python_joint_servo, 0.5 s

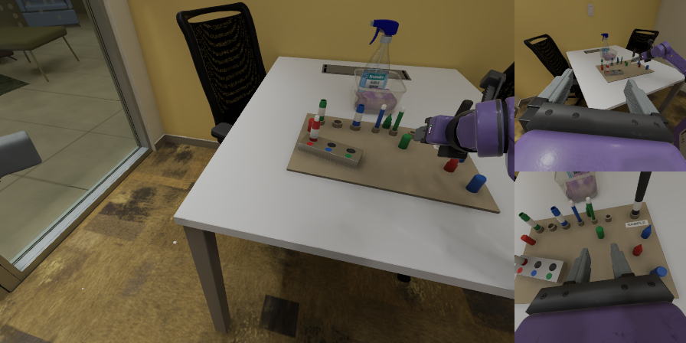R joints 142 104 70 125 23 103 14, 465 -525 836, 70 -43 -57, -52 -85 0, 38. L joints 121 87 109 134 112 43 -16, 378 139 1024, 57 -82 -8, -81 -55 -20, 94. Torso joints 401. Base. Camera 131 -25 1126, 73 -22 -65, -29 -96 0
right.servo_j([2.476, 1.815, 1.217, 2.187, 0.399, 1.793, 0.253])
right.gripper.move(0.038)
left.servo_j([2.115, 1.517, 1.903, 2.345, 1.947, 0.745, -0.274])
left.gripper.move(0.094)
torso.move(0.401)
base.move(0.000, 0.000, 0.000)

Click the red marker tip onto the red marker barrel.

right.servo_j([2.398, 1.973, 1.276, 2.143, 0.314, 1.755, 0.204])
left.servo_j([2.115, 1.517, 1.904, 2.344, 1.946, 0.746, -0.273])
